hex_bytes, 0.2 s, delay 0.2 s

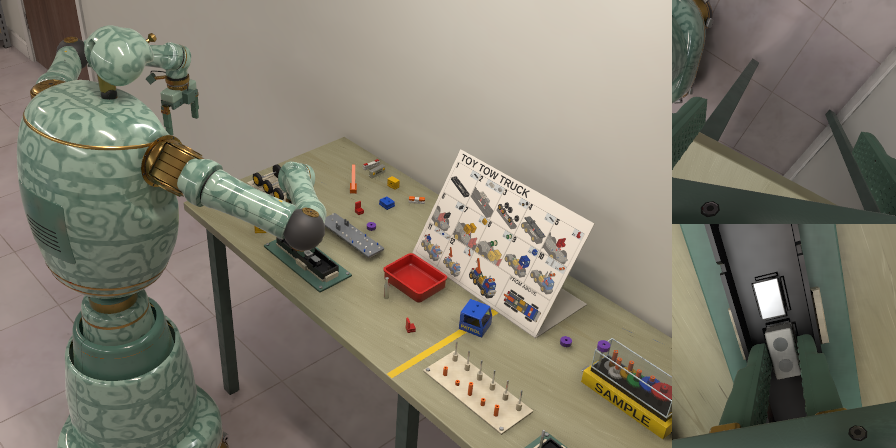R -83 1374 1797, 9 99 -11, -78 0 -63, 22. L -459 1258 2267, 0 100 0, 50 0 87, 110. Base. Camera 1410, 0 58 81, 100 0 0

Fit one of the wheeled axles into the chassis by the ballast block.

7C57CA6D87FC7EB7FFCD6800800800800800800000800800800
